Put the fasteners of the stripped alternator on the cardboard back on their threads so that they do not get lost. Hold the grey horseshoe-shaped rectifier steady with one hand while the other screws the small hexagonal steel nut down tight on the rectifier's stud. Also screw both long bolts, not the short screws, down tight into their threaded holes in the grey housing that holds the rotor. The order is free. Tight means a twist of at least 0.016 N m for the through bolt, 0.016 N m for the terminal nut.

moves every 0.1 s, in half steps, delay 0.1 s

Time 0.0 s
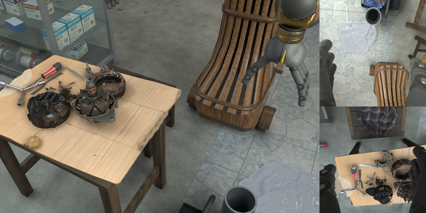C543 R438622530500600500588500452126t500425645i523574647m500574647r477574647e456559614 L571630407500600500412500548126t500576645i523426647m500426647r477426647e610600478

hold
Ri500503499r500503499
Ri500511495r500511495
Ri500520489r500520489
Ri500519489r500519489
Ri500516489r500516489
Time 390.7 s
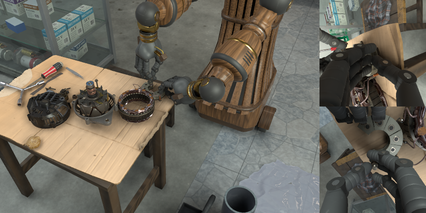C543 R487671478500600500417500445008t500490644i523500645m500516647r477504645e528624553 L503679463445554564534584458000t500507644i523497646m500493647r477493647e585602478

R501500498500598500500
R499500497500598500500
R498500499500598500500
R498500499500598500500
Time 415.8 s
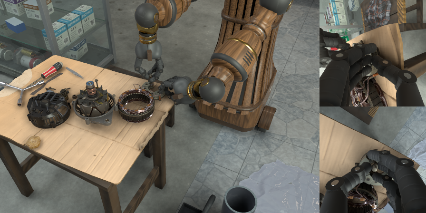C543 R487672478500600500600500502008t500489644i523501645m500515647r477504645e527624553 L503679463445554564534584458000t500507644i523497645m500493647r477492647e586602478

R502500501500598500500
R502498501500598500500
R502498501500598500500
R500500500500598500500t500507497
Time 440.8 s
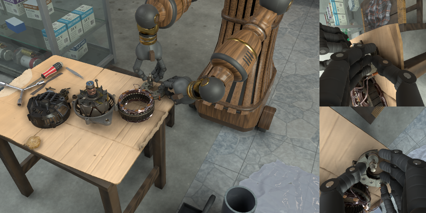C543 R487673478499600500596500527021t500480645i523518647m500519646r477518646e528624553 L503679463445554564534584458000t500507644i523496646m500492647r477492648e585602478

Rt500505500i500495500m500496500r500496500
Rt500505500i500495500m500496500r500496500
Rt500505500i500495500m500496500r500496500
Rt500499500i500495500m500501500r500496500
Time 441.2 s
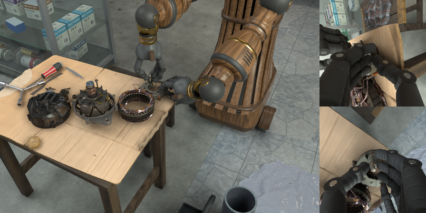C543 R487673478499600500596500526011t500486645i523512647m500514647r477513646e528624553 L503679463445554564534584458000t500507644i523496646m500492647r477492648e585602478

Rt500499500i500495500m500501500r500496500
Ri500495500r500496501
Rr500496500
Rr500495500
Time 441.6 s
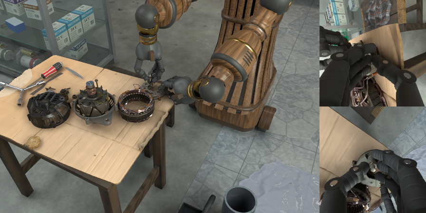C543 R487673478500600500596500526012t500485645i523506647m500515647r477509647e528624553 L503679463445554564534584458000t500507644i523496646m500492647r477492648e585602478

Rt500504498i500498499m500497499r500499499
Rt500508497i500497498m500496498r500498498
Rt500510496i500496498m500494498r500498498
R500498500500506500500
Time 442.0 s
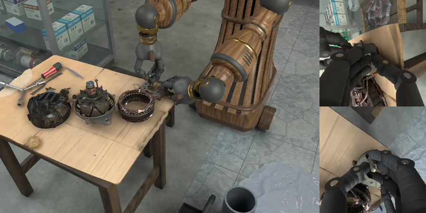C543 R487673478500600500596500526009t500488644i523503646m500514646r477505645e528624553 L503679463445554564534584458000t500507644i523496646m500492647r477492648e585602478

R500498500500542500500t500507498
R500498500498580499500m500493498
R499500502498596499500
R501500503500598500500
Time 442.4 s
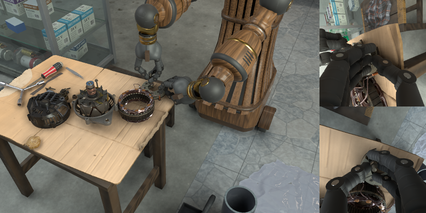C543 R486673478500600500599500485008t500489644i523501645m500515647r477504645e527624553 L503679463445554564534584458000t500507644i523496646m500492647r477492648e585602478

R502500501500598500500
R502500501500598500500
R502500501500598500500
R503500499500598500500
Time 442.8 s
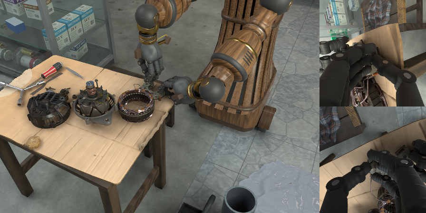C543 R487673479500600500562500422008t500489645i523500645m500515647r477504645e528624554 L503679463445554564534584458000t500507644i523496646m500492647r477492647e586602478

R503500499500598500500
R503500499498598499500t500507497r500499500
R503500499498598499500 Lt500496498i500501499m500505498r500505498
R501500498500598500500
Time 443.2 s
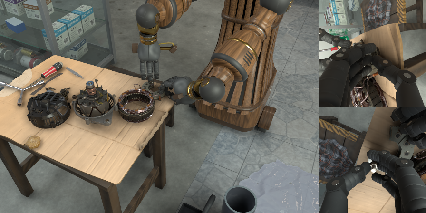C543 R487673479500600500491500400008t500488645i523500645m500514647r477503645e528624554 L503679463445554564534584458000t500507644i523496646m500492647r477493647e586602478

R501500498500598500500
R502498497500600500500
R502500497498600499500
R501500498498598499500
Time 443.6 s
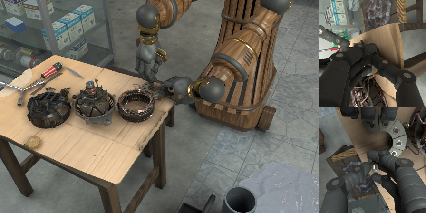C543 R487673479500600500425500434008t500489645i523500645m500514647r477503645e528624553 L503679463445554564534584458000t500506644i523497645m500493647r477493647e586603478

R501500498500598500500 Lt500497499
R501500498500598500500
R499498497500598500500
R499500497500598500500
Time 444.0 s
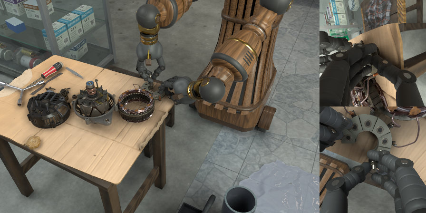C543 R488673478500600500400500504008t500489645i523500645m500515647r477503645e528624553 L503679463445554564534584458000t500506644i523497645m500493647r477493647e586603478

R499500497500598500500
R499500497500598500500
R498500499500598500500
R498500499500598500500
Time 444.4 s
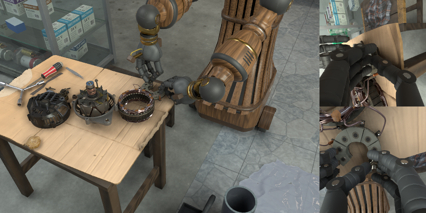C543 R487673478500600500430500571008t500489644i523500645m500515647r477503645e528624553 L503679463445554564534584458000t500506644i523497645m500493647r477493647e586603478

R498500499500598500500
R497500501500600500500
R497500501500600500500 Lt500498499r500504499
R497500501500578500500 Lt500499500i500499501m500504499r500503499
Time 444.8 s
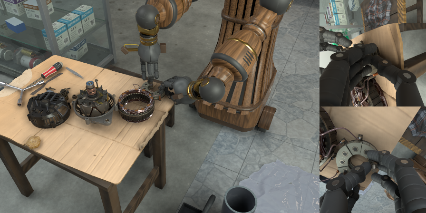C543 R487673478500600500499500600008t500489645i523500645m500515647r477503645e528624553 L503679463445554564534584458000t500506644i523497645m500493647r477493647e586603478

R499500502500538500500
R499500502500510500500i500499500m500492497
Lt500499499
R500498500500500500500
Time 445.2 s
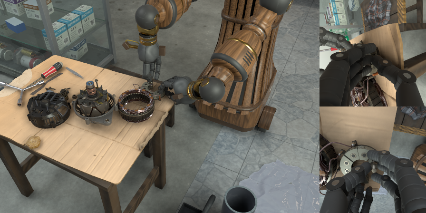C543 R487673478500600500525500597008t500489645i523500645m500514647r477503645e528624553 L503679463445554564534584458000t500507645i523496646m500493648r477492647e586602478

Rt500504499m500496499
Rt500501500m500499500
Rt500499500i500502500m500501500r500502500
Rt500497500i500504500m500503500r500503500
Rt500496499i500505500m500504499r500505500
Rt500493500i500512501m500507500r500510501
Ri500515502m500504500r500512502
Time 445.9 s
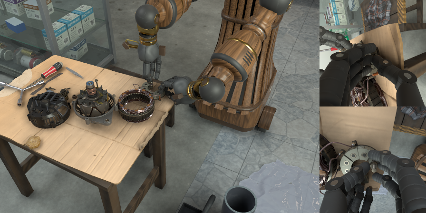C543 R487673478500600500525500597014t500486645i523503645m500517647r477506645e528624553 L503679463445554564534584458000t500507644i523496646m500493648r477492647e585602478

Rt500495500m500501500
Ri500508501m500498500r500506501
hold
R500500500500482500500r500502500
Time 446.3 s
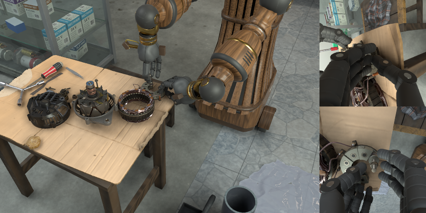C543 R487673478500600500525500597023t500480645i523517647m500521647r477517646e528624553 L503679463445554564534584458000t500507644i523496646m500493648r477492647e585602478

R500500500500442500500
R500500500500412500500
R502498501500402500500
R502498501500402500500
